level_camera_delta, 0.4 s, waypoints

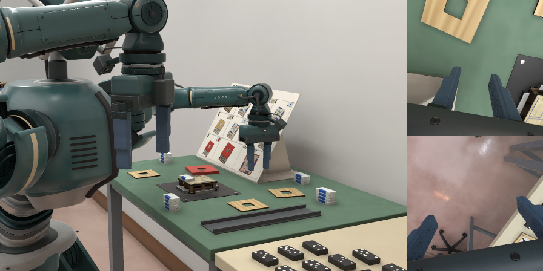R -91 184 858, 0 100 0, 39 0 92, 110. L 158 387 1619, -1 100 -1, -91 -1 -41, 40. Base. Camera 456, 0 18 98, 100 0 0

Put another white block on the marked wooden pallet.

R500500500 L642515548501504499500 B500500500
